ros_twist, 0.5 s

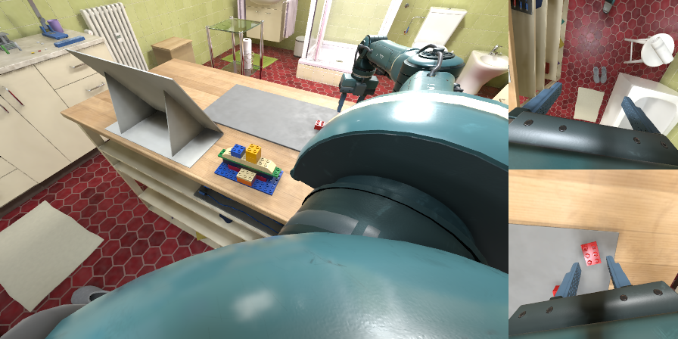R 255 -783 53, 0 0 -100, -85 -52 0, 48. L 611 238 317, 0 0 -100, -25 97 0, 110. Base. Head -48 49. Camera 81 -58 462, 44 -48 -76, -74 -67 0

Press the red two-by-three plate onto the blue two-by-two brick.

right_twist: {linear: {x: 0.002, y: 0.005, z: -0.057}, angular: {x: 0.00, y: 0.00, z: 0.03}}
right_gripper: {position: 0.048}
left_twist: {linear: {x: 0.000, y: 0.000, z: 0.000}, angular: {x: 0.00, y: 0.00, z: 0.00}}
left_gripper: {position: 0.110}
cmd_vel: {linear: {x: 0.000, y: 0.000}, angular: {z: 0.000}}
head: {pan: 0.00, tilt: 0.00}
